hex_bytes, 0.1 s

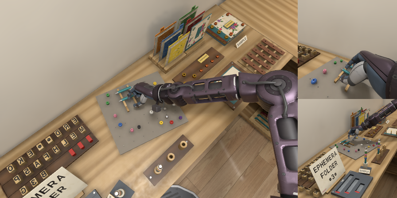R -44 662 310, -50 84 -19, -62 -19 76, 14, tips 13 21 104, 13 58 106, 6 36 62, -9 34 56, -18 33 50. Camera 737, 3 90 43, 100 -3 0

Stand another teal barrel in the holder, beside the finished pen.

79688985A8487CA8EBD52800800800800800800800800800800800800800800800
